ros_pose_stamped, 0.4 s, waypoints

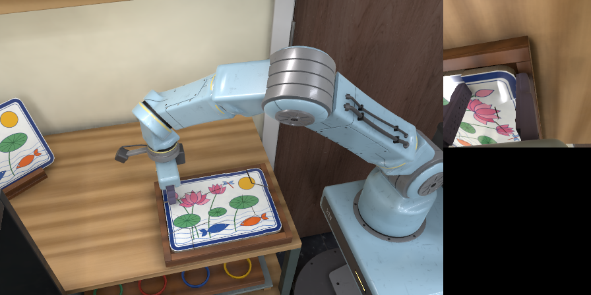R 563 -140 891, 0 6 -100, 2 -100 -6, 52. Base. Camera 568 486 1648, -14 -67 -73, -98 21 -1
pose: {position: {x: 0.5626, y: -0.1400, z: 0.8915}, orientation: {x: -0.999, y: -0.012, z: 0.001, w: 0.032}}
gripper: {position: 0.0520}
base: {forward: 0.0000, left: 0.0000, turn_left: 0.000}

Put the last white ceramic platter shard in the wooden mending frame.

pose: {position: {x: 0.5627, y: -0.1398, z: 0.9084}, orientation: {x: -1.000, y: -0.012, z: 0.003, w: 0.024}}
gripper: {position: 0.0720}
base: {forward: 0.0000, left: 0.0002, turn_left: 0.000}
